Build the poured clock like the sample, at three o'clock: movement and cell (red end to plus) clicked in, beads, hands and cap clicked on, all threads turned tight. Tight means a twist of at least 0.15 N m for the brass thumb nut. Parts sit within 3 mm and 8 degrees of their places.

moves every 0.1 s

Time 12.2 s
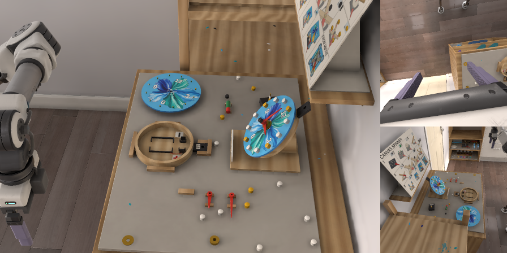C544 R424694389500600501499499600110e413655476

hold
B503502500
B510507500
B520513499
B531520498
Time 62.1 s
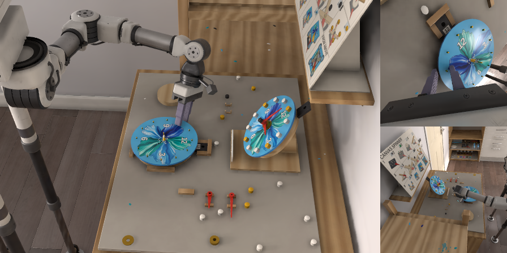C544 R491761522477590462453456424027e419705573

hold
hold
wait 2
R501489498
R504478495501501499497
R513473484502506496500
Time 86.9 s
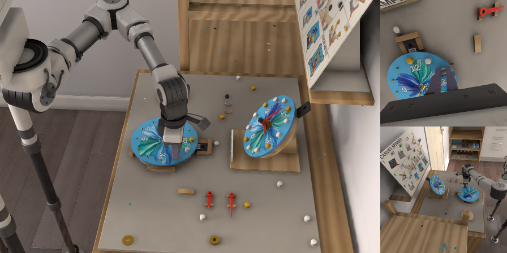C544 R488757486500600500492500400013e444685564

R500506500
R500506500
R500507500
R500507500
R500506500
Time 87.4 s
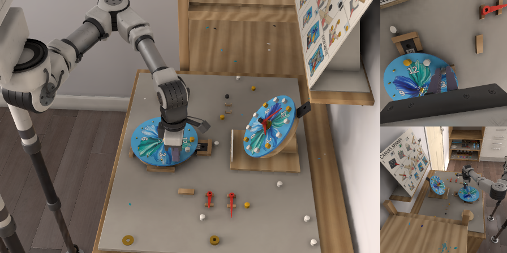C544 R488759486500600500492500400013e444686564

hold
R500504500
R500501500
R500499500
R500497500
hold
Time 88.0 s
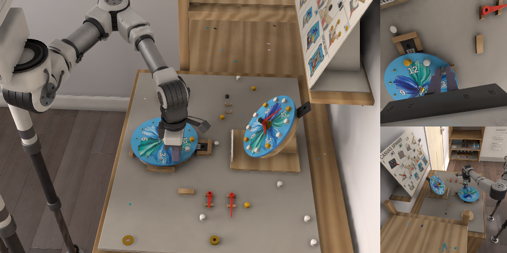C544 R488759486500600500492500400013e444686564

R500498500
hold
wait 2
R500501500
R500502500501500500512
R500502500
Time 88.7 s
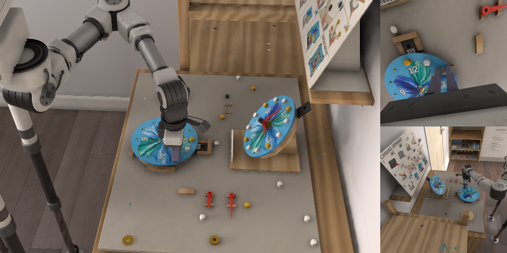C544 R488759486500600500492500400013e444686564

hold
hold
hold
hold
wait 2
R500494500
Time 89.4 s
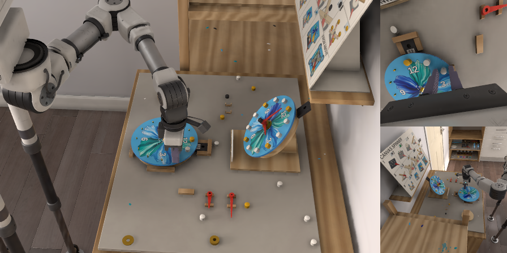C544 R488759486500600500492500400025e444686564

R502488498
R512486490
R523489481
R533493473
R538496470
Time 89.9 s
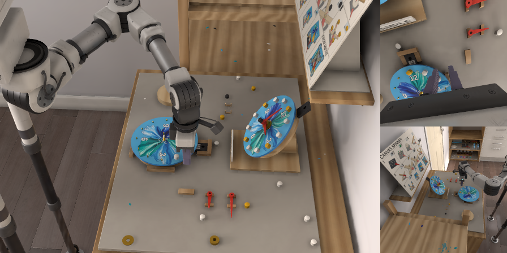C544 R498754478500600500492500400025e453683558

R541498467
R542500467
R542500466
R542500467
R542501467
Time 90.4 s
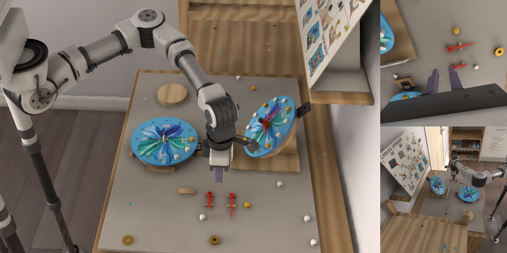C544 R519753462499600501492501400025e471685540

R541504468
R538508470499500499500
R534512473
R524515482
R513514490
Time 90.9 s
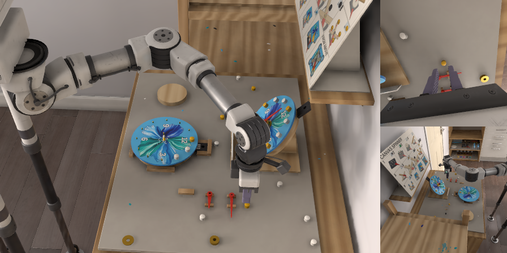C544 R535758449500600500492500400025e482689522

R505509497
hold
R500501501
hold
hold
hold
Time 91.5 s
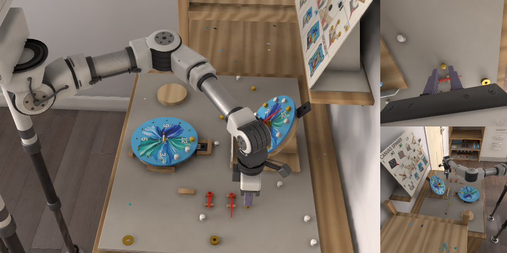C544 R536760449500600500492500400025e482690521

R500507501
R500514501
R500517501
R500515500
R500510500
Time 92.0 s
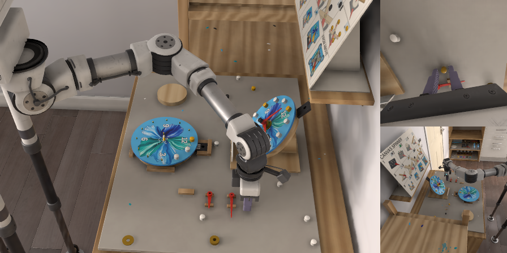C544 R536766449500600500492500400025e482693520

R500506500
hold
hold
R500500500500500500475
hold
hold
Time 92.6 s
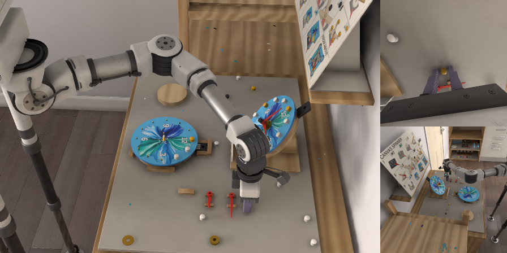C544 R536767449500600500492500400022e482694520

hold
hold
hold
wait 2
R499488501
R496475502
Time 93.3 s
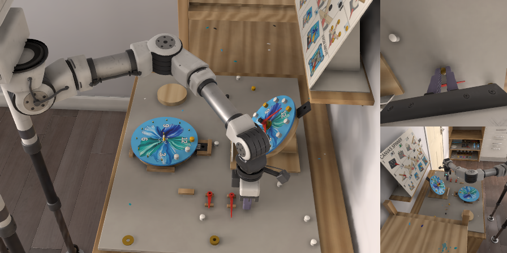C544 R536765449500600500492500400013e482693521

R486466509
R474468516
R463476523
R456485527
R451494530
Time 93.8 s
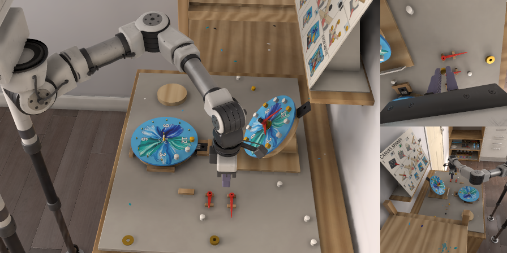C544 R519752459501600500492500400013e475684534

R449498531
R449500531
R449501531
R449501531
R450502531
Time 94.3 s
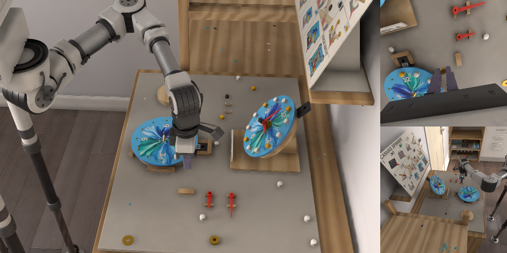C544 R493752474501600500492500400013e457681554

R452503529
R456506527
R469509519
R482510511
R493507504
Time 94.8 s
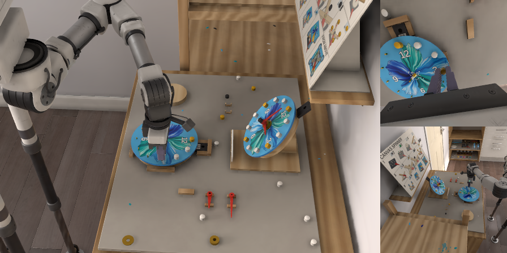C544 R477756484500600500492500400013e441681565

R498503501
hold
hold
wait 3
R500502500
R500505500
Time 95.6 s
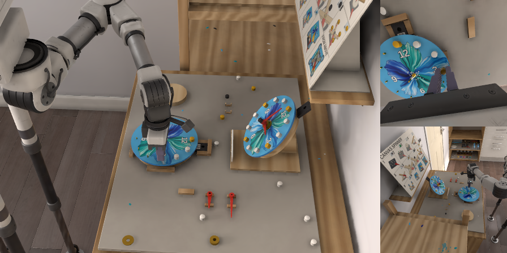C544 R477756484500600500492500400013e441681565

R500506500
R500506500
R500506500
R500506500
R500507500
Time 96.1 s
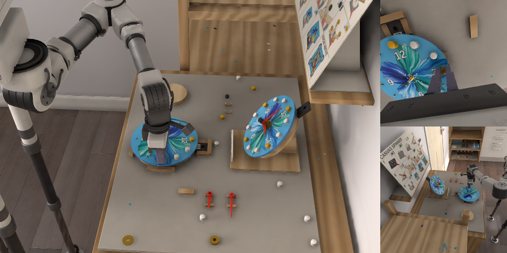C544 R477759484500600500492500400013e441683565

R500507500
R500506501
hold
R500504501
R500502500
R500499500
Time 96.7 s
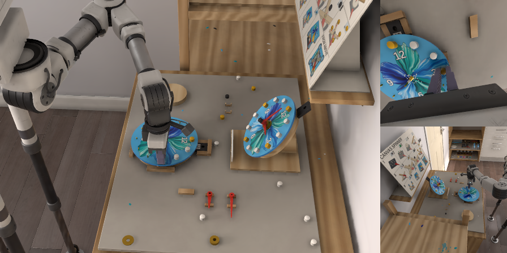C544 R477760484500600500492500400013e441683565

R500497500
hold
hold
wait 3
R500501500
R500502500501500500511
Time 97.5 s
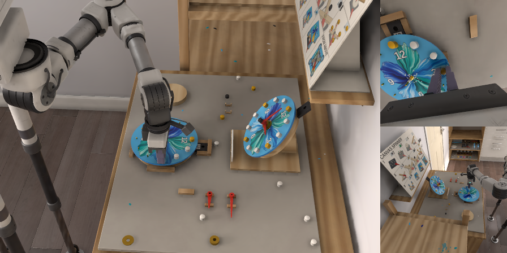C544 R477759484500600499492499400013e441682565

hold
hold
hold
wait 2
R501492499
R503483496500499500500
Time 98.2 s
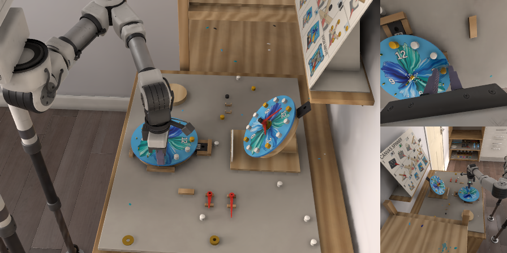C544 R477757484500600500493500400024e442682565

R510479484499494501500
R518482470499490502500
R525489460499487502500
R528494455499485502500
R529497453499484503500
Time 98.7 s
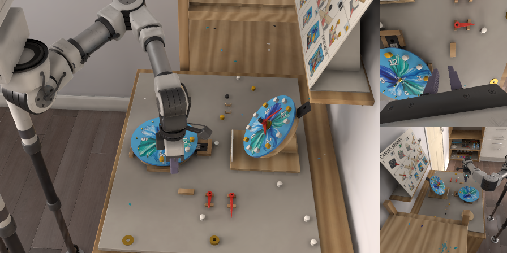C544 R488751467497600499513499401024e457679553

R529499452499484503500
R529502453499484502500
R528505454499485502500
R526512458499486502500
R522519463500488502500
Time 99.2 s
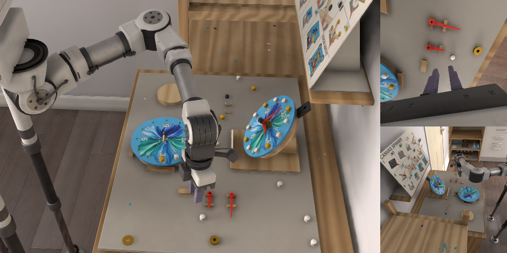C544 R502754444493600497538500408024e476681532

R515521476500492501500
R508518488500496500500
R503511497
hold
hold
hold
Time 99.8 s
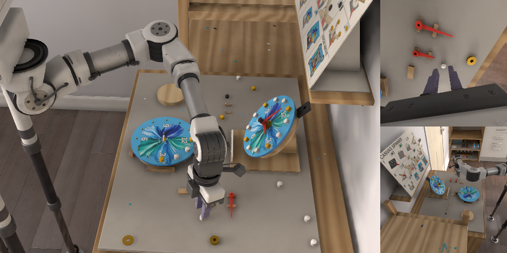C544 R506760439492600497543500410024e480686525

hold
R500507500
R500514500
R500517500
R500514500
R499509500
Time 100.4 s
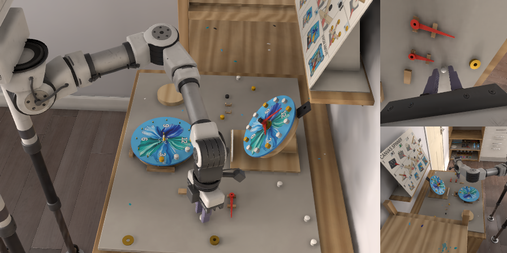C544 R505766439492600496543500410024e480688525

R500505500
R500503500
hold
R500500500
R500499500500500500476
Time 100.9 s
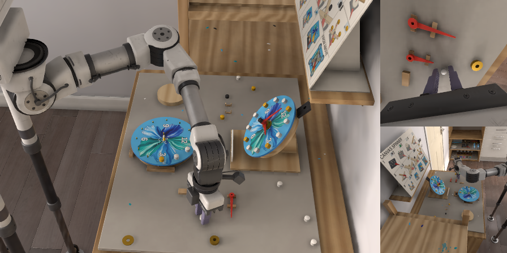C544 R505767439492600496543500410024e481689524

hold
R500500500
hold
hold
hold
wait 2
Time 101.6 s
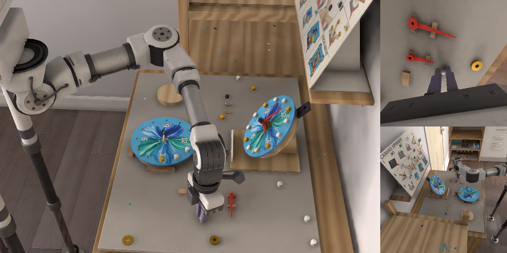C544 R505767439492600497543500410013e481689524

R499490501
R498479503
R492469511
R484468520
R476474530
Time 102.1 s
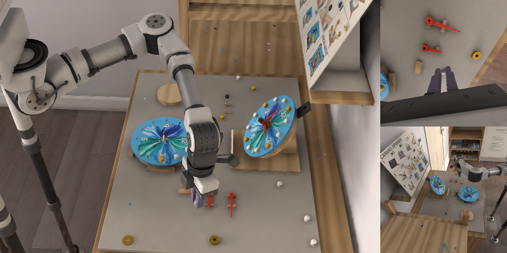C544 R501755445493600496543500410013e477683529

R471483537
R468492541
R467497543
R466500543
R466500543
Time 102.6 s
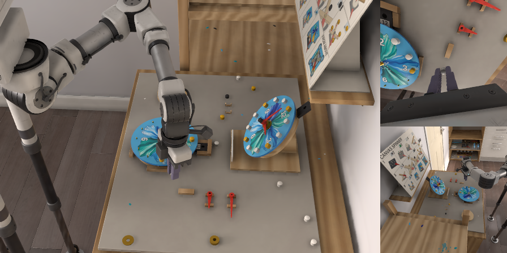C544 R484752465493600496543500410013e461677549

R466501543
R467502542
R469504540
R472506536
R480508525
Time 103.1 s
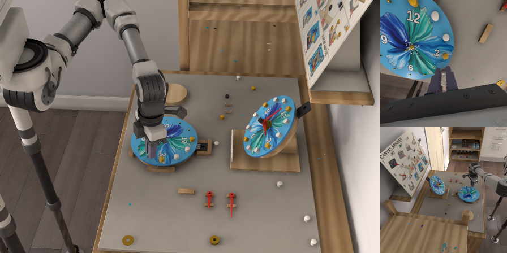C544 R468754485493600496543500410013e437676566

R489509514
R496506505
hold
hold
hold
R501501500
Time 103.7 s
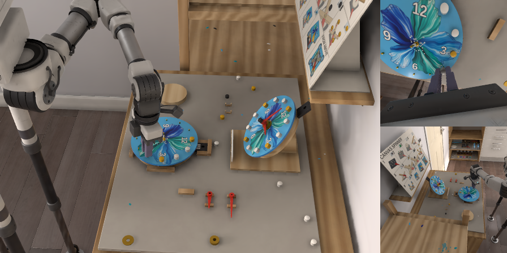C544 R467756487492600496543500410012e432677568

hold
R500500500
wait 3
R500502500
R500503499
R500505499
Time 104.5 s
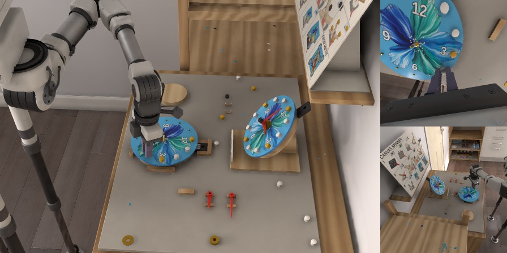C544 R467756487492600496543500410012e433677568

R500505500
R500506500
R500506500
R500507500
R500507500
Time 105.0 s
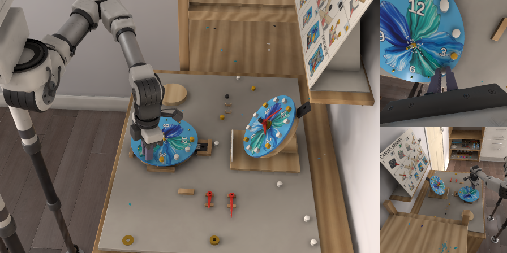C544 R467759487492600496543500410012e433678568

R499506500
hold
R500503500
R500501500
R500498500
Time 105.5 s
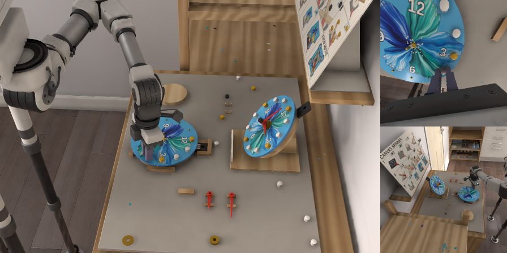C544 R467759487492600496543500410012e433679568

R500496500
hold
hold
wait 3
R500501500
R500502500500500500512
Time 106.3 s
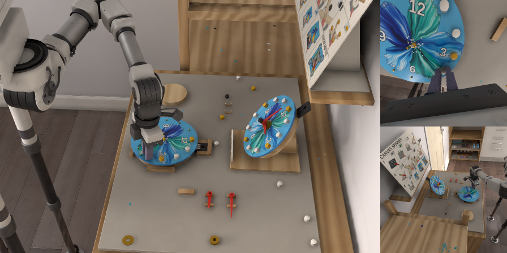C544 R467759487492600496543500410012e433678568

R500502500
hold
hold
hold
hold
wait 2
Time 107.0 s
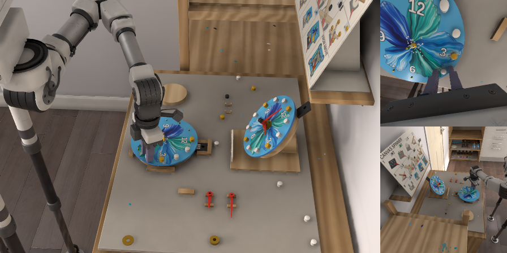C544 R467759487492600496543500410024e433678568

R501491500500501500500
R504482498501503500500
R516479492502511499500
R530482485502521498500
R542489479503529499500
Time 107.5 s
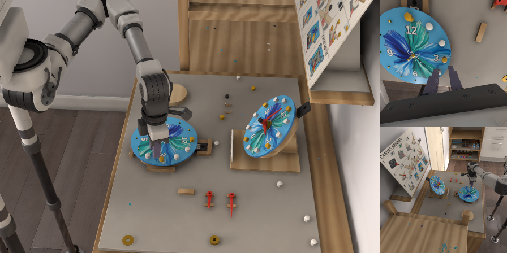C544 R475751483493600500524501403024e439675564

R547494477504532499500
R549498477504534499500
R550499479505534500500
R552500482505535501500
R554500484505535501500
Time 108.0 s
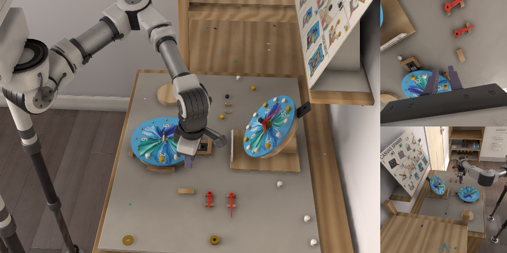C544 R501750473495599511465509407024e462675548

R554500488505535502500e530508467
R555500490505535503500
R556500493506535503500
R556500494506535504500
R556499496506535505500
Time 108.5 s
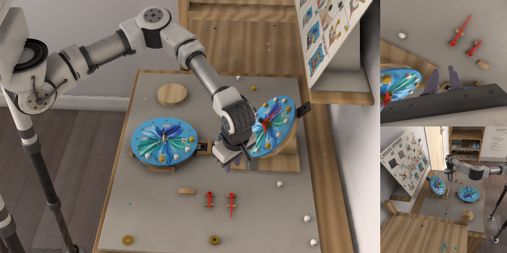C544 R529750469498598522417511445024e476678530

R556500497506534506500
R555502499507533506500
R553506499507532506500
R549513499506529506500
R542520499505525506500
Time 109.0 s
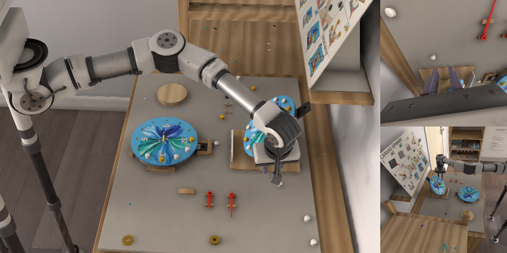C544 R555753468501595532400502496024e486683509

R528523500504516504500
R514519501502508501500
R505511502
R501504501
hold
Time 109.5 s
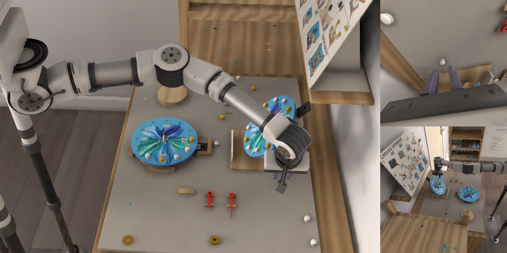C544 R560760468503594534400500507024e488688501

R500501500500500500500
hold
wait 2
R500507500
R501514501
R501517501
